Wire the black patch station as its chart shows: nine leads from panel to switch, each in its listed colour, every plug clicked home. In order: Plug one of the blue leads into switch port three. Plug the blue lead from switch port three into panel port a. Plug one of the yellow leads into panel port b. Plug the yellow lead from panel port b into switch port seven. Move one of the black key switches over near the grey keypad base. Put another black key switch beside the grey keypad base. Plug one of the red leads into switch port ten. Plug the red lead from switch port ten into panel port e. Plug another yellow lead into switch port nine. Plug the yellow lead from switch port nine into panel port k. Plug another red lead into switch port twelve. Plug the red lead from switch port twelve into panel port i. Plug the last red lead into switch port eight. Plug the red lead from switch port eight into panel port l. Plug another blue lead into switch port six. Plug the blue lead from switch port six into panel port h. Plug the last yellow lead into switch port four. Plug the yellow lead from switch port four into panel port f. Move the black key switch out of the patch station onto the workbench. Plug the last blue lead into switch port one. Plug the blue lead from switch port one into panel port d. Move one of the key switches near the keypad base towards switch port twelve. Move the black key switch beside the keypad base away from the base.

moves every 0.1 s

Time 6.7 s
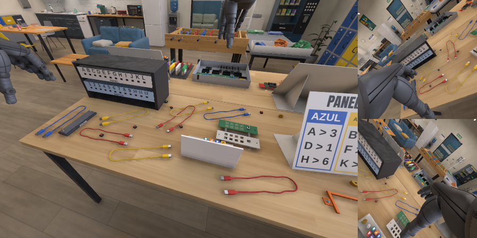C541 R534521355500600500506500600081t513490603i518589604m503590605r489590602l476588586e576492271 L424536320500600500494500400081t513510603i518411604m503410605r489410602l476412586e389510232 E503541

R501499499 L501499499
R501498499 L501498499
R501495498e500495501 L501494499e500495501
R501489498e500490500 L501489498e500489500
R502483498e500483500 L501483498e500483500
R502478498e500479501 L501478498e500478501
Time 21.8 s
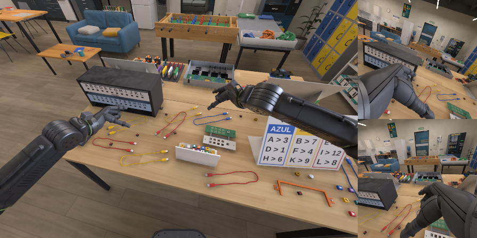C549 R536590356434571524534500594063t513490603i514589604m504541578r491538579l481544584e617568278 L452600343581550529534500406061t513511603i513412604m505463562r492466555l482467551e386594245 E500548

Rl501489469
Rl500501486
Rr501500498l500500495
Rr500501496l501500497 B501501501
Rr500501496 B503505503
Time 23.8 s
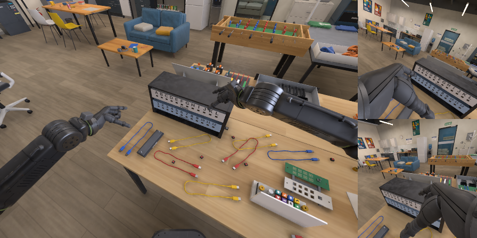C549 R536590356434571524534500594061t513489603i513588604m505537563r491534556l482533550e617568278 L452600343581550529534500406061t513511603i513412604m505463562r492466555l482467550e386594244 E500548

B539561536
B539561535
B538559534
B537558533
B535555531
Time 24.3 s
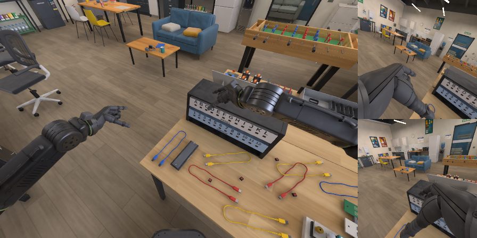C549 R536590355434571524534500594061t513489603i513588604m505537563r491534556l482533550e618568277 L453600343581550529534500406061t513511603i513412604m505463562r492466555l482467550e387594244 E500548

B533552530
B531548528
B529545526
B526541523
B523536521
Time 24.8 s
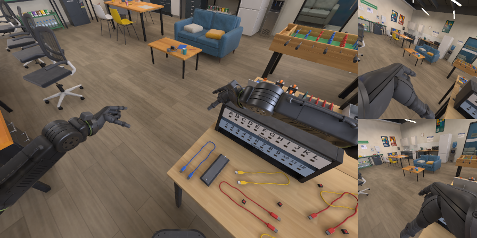C549 R536590355434571524534500594061t513489603i513588604m505537563r491534556l482533550e618568277 L453600343581550529534500406061t513511603i513412604m505463562r492466555l482467550e387594244 E500548

B520530518
B517525515
B514520511
B510514508
B505508505
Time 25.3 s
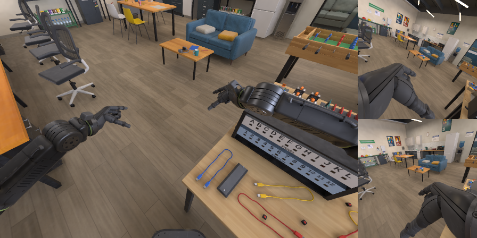C549 R536589355434571524534500594061t513489603i513588604m505537563r491534556l482533550e619568277 L453600343581550529534500406061t513511603i513412604m505463562r492466555l482467550e387594244 E500548

hold
hold
hold
hold
hold
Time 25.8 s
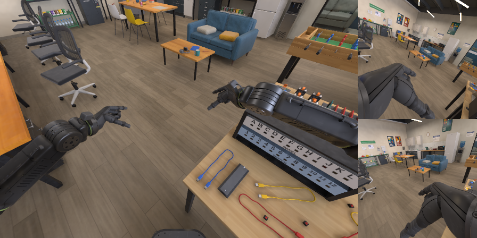C549 R536589356434571524534500594061t513489603i513588604m505537563r491534556l482533550e617568279 L452599343581550529534500406061t513511603i513412604m505463562r492466555l482467550e386594245 E500548

hold
hold
hold
hold
hold
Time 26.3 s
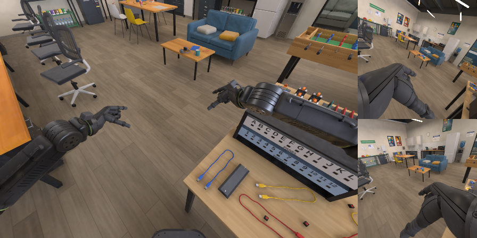C549 R536589356434571524534500594061t513489603i513588604m505537563r491534556l482533550e618568278 L452600343581550529534500406061t513511603i513412604m505463562r492466555l482467550e387594245 E500548

hold
hold
L510509494500500502500t500499500i500501500
L520518488499501504500t500494501i500507501
L529526483498501505500t500488501i500512501
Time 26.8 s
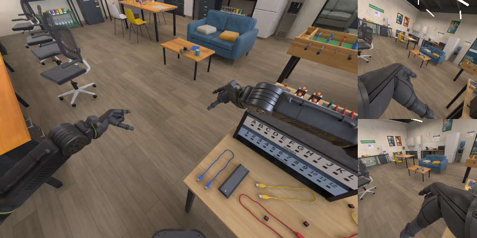C549 R536590356434571524534500594061t513489603i513588604m505537563r491534556l482533550e618568278 L457604341580553529534500406054t513507604i513418606m505463562r492466555l482467550e388597244 E500548

L533529481498501505500t500485501i500510500
L538535479498502506500t500487500i500507499
L543540477498502507500t500488500i500507499
L546543475497502508500t500494500i500509500
L548544473497502508500t500495500i500504500
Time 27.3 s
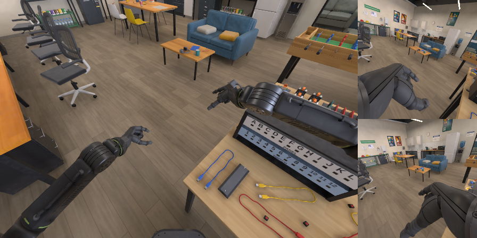C549 R536590356434571524534500594061t513489603i513588604m505537563r491534556l482533550e617568278 L474621332575562525532500405029t513489605i513433606m505463562r492466555l482467550e401611241 E500548

L548544473497502508500t500497500i500504500
L548544473498502509500t500496500i500505500
L548544474498502509500t501480496i501522495m500500498r500500498l500500499e541523487
L548545474497502508500t500497500i500504500m499500500r500501500l500501500
L547544474497502508500t500504500i500495500r500500501
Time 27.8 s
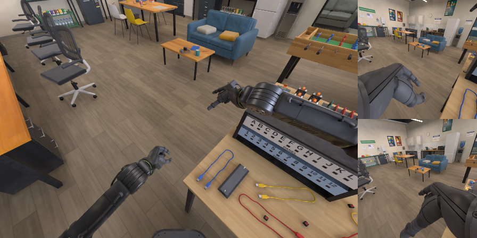C549 R536590356434571524534500594061t513489603i513588604m505537563r491534556l482533550e617568278 L495641321567571520529500404012t513478604i513444604m505463562r492467555l482467550e419623235 E500548

L547544473497502508500m500500501r500500501l500500501
L546543473498503508500
L546543474498502508500
L543541476498502508500e540507490
L541539477498502507500e538505492
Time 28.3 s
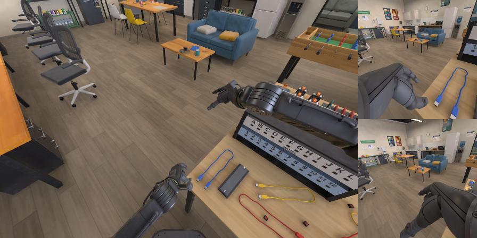C549 R536590356434571524534500594061t513489603i513588604m505537563r491534556l482533550e617568278 L515661310558580516526500403024t513486604i513436605m505463562r492466556l482467550e438628228 E500548

L535533480498502506500e532503495
L529528483498501505500e529502495
L526524485499501505500e526501497
L523522486499501504500
L516515490499501503500
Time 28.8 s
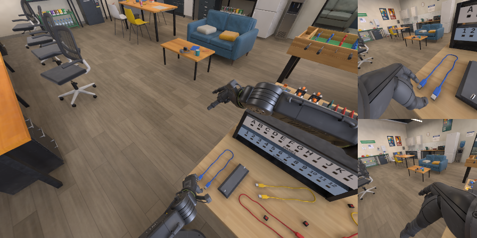C549 R535590356434571524534500594061t513489603i513588604m505537563r491534556l482533550e617568278 L527673303552584513524500403024t513486604i513436605m505463562r492466556l482467550e451629226 E500548

hold
hold
L499500499
hold
L500500499
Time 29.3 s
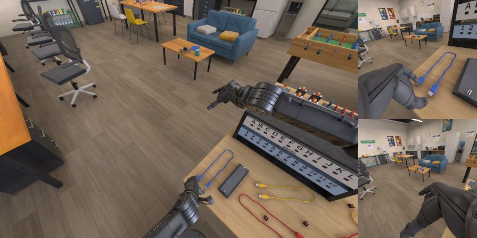C549 R535590356434571524534500594061t513489603i513588604m505537563r491534556l482533550e617568278 L529674302551585512524500403024t513486604i513436605m505463562r492466556l482467550e453629226 E500548

L506503500500497500500
L512507502500495500500e516499506
L518512504500492500500e521499512
L521514505500491500500e521499518
L519516505501493500500e518500520
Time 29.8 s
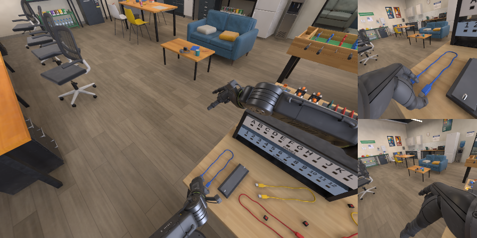C549 R535590356434571524534500594061t513489603i513588604m505537563r491534556l482533550e617568279 L535679304550585517533500406024t513486604i513436605m505463562r492466556l482467550e459629229 E500548

L513516503501495500500e511500520
L507514502e505500518
L503511500e501500514
L501507500e500500509
L499506499t498500501e500500505
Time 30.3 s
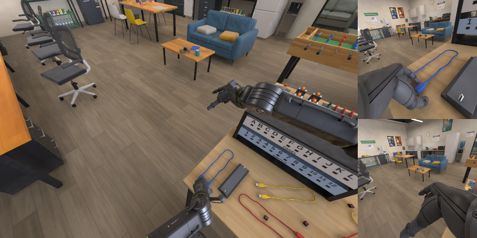C549 R535589356434571524534500594061t513489603i513588604m505537563r491534556l482533550e617568279 L539683305550584520536501407024t515486604i514436605m505463562r492466556l482467550e462629236 E500548

L499506499499500500500i499499501
hold
Lt496500501
L500505499t496500500i498499500
L499503498500498501500
L498501498500496501500t495501499i498499500e501500502
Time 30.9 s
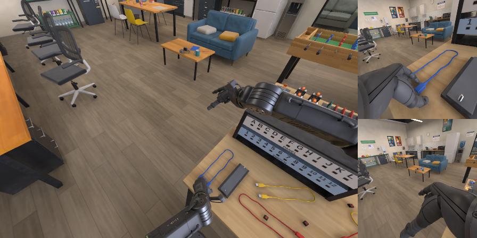C549 R536590356434571524534500594061t513489603i513588604m505537563r491534556l482533550e617568279 L538683305550584519536500407023t514485605i513436605m505463562r492466556l482467550e462629236 E500548

L497499497500495501500e499500503
L497498497t497497500i499502500
L497498497500497500500t499495500i500505500
hold
Lt501495500i501506500
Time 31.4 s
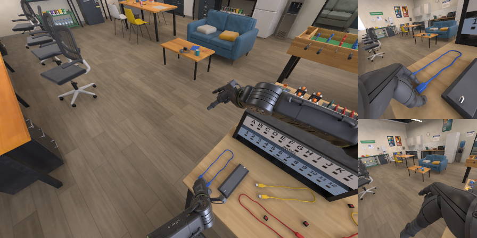C549 R535589356434571524534500594061t513489603i513588604m505537563r491534556l482533550e617568278 L538682304548585522541500409018t512482604i512439605m505463562r492466556l482467550e462629236 E500548

Lt500496500i500505500
Lt500496500i500505500
Lt500496500i500505500
Lt500496500i500506500
Lt500496500i500506500
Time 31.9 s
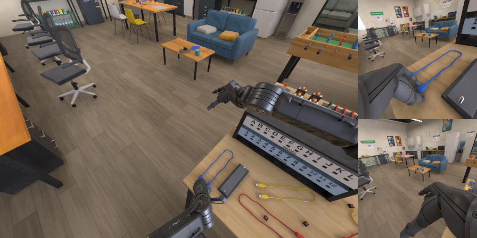C549 R535590356434571524534500594061t513489603i513588604m505537563r491534556l482533550e617568278 L537682304548585522541500409009t512476605i513447606m505463562r492466556l482467550e462629236 E500548

Lt500495500i501506500
Lt500499500i500502500
Lt501494498i501507497m500500499r500500499l500500499
Lt501488496i502513495m500500497r500500497l500500498
Lt502483494i503516493l501500498
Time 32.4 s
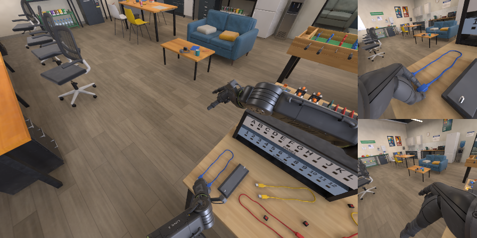C549 R535590356434571524534500594061t513489603i513588604m505537563r491534556l482533550e617568278 L537682304548585522541500409004t513474604i513451605m505463561r492466554l482467549e462629236 E500548

Lm500500497l501500498
Li503515494m500500497r500500498l501499498
Lr500500498
Lm500500497r500500498l500500498
hold
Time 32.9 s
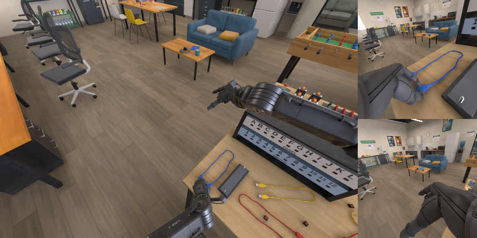C549 R535590356434571524534500594061t513489603i513588604m505537563r491534556l482533550e617568278 L538682304548585522541500409003t512473604i515451605m505463557r492466551l482466547e462629236 E500548

Lt503485495m500500498r500500498l500500498
Lm500500498r500500498
hold
Lt504485495m500499498r500499498l500499498
hold
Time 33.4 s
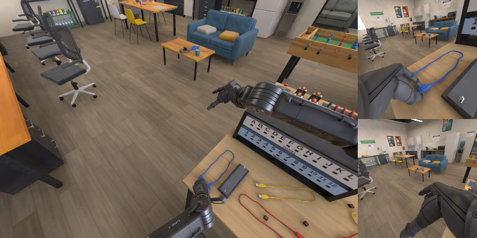C549 R535590356434571524534500594061t513489603i513588604m505537563r491534556l482533550e617568278 L537682304548585522541500409003t512473604i515451605m505462553r492466548l482466544e462629236 E500548

L498500499
L497500499
Lr500499499l500499500
hold
hold
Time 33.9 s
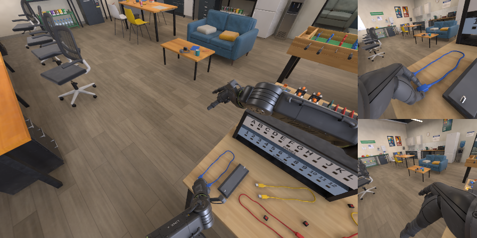C549 R535590356434571524534500594061t513489603i513588604m505537563r491534556l482533550e617568278 L537682304548585522541500409004t512473604i515451605m505462553r492465547l482465543e461629236 E500548

R500512494500495500500t500503501i500497501 L499496499e496500506
R501525489500490500500t500508501i500492501 L499493499t505484495r499499500e493501509
R502537485500486501500t500511501i500488501 L498488499e491501511
R502542483500483501500t500512500i500489500 L498483498e491501506
R502550480500480501500t500511500 L497476498
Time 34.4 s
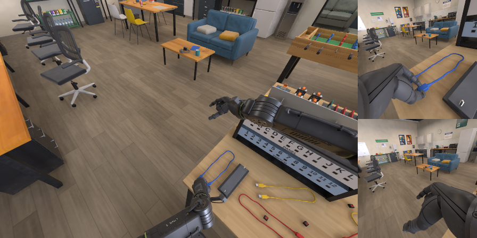C549 R536603351430570512517501599041t513502604i513574606m505537563r491534556l482533550e619570274 L537678304548585522541500409004t514472604i515451605m505462553r491464547l482465543e458629239 E500548

R502556477500478501500t500512500i500493499 L497471497500501500500
R502558476500477501500t500514500i500489500 L497474494500506500500
R502556477500478501500t500511500i500488500 L498480491500511500500
R503553480501480501500t500506499i500494499 L498485488500515500500
R503551482501481501500t501522494i502478494m500500498r500500498l501500498 L498486487500517500500
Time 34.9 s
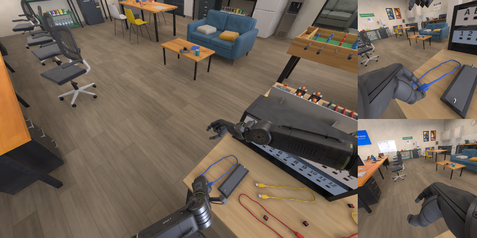C549 R537628340429569488484501599018t513518604i513561605m505537562r491534556l482533550e620572271 L536668301550585516529500404004t515472604i515451605m505462553r491464547l482465543e453630238 E500548

R502550482501481501500t500501500i500498500m499500500r501500500l501500500 L499486487500518500500
R501553479500479501500t501510498i501489498m500500499r500500499l500500499 L499485486500518500500e477498513
R501557476500477501500t499491502i498509502m500500501r500500501l500500501 L499486486500517499500
R501558475500476501500i499507501 L499487488500515499500
R500555477500477502500 L499490490500513499500
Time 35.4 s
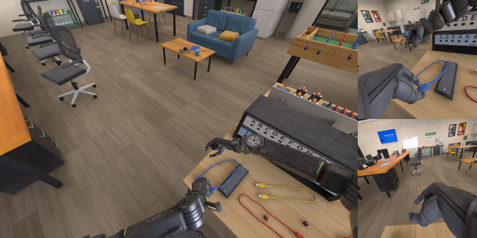C549 R539653331435568465453501588014t512521604i513558605m505537562r492534555l482533550e614589269 L536662295553585503504500400004t515473604i515451605m505462553r491464547l482465543e443629242 E500548

R500548480501480501500 L499493493500509500500
R500541483500484501500
R500536485500486500500
R500531487500488500500
R500521491500491499500
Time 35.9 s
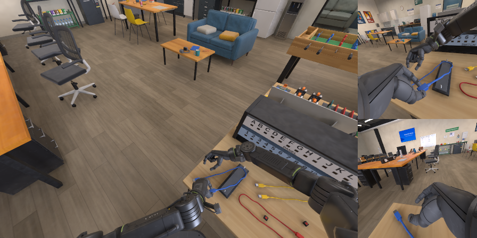C549 R539670324444566450434500575017t512519604i513560605m505537562r492534556l482533550e603601271 L536661294553585499498500400004t515472604i515451605m505462553r491464547l482465543e441629244 E500548

R500510495
hold
R499500499
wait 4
R498499500
Lt501485494
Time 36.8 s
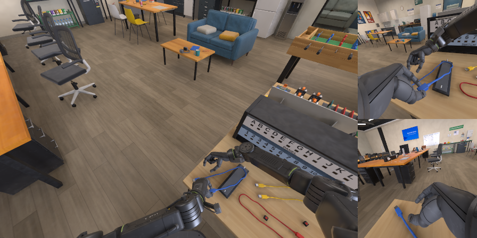C549 R540672323446567449432500573017t512519604i513560605m505537562r492534556l482533550e601603272 L536661294553585499498500400004t515472604i515451605m505462553r491464547l482465543e441629244 E500548

hold
hold
hold
R492503493501502500500
R485507487501503500500
